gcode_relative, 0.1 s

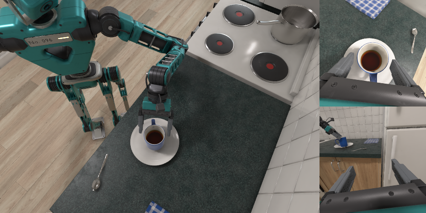R 411 -323 103, 59 80 -12, 81 -58 13, 94. L 467 316 103, 61 -20 -76, -31 -95 0, 94. Camera 691 279 775, -42 10 -90, 21 98 1

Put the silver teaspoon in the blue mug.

T2 G91 G1 X-4.5 Y-5.7 Z10.1 A0.0 B0.3 C-0.5 S53.8
